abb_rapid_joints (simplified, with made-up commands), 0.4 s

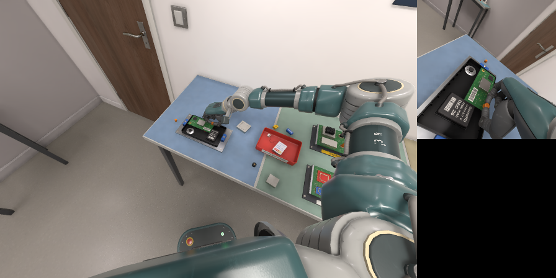R joints 85 50 -110 96 87 -28 -6, 565 -121 26, 2 2 -100, 63 77 3, 1, tips 18 34 106, 19 57 108, 6 45 63, -10 43 56, -22 41 51. Torso joints 729. Base. Head -11 57. Camera 123 -17 586, 54 -10 -84, -19 -98 0
MoveAbsJ [84.9,50.0,-110.2,95.6,87.3,-27.9,-6.0], v10, fine, tool0;
g_MoveTo 1.3;
Set_thumb [17.8,34.4,106.1];
Set_index [18.7,56.6,107.8];
Set_middle [6.4,44.7,62.7];
Set_ring [-9.9,42.6,56.1];
Set_little [-21.8,41.3,51.0];
Set_torso [729.1];
Set_base [0.0,0.0,0.0];
Set_head [-10.9,56.5];

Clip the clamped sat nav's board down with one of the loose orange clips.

g_MoveTo 5.6;
Set_thumb [17.8,31.2,106.5];
Set_index [18.8,60.2,107.8];
Set_middle [6.4,44.8,62.6];
Set_ring [-9.9,41.5,56.1];
Set_little [-21.1,40.4,51.7];
Set_base [0.0,-0.1,0.0];
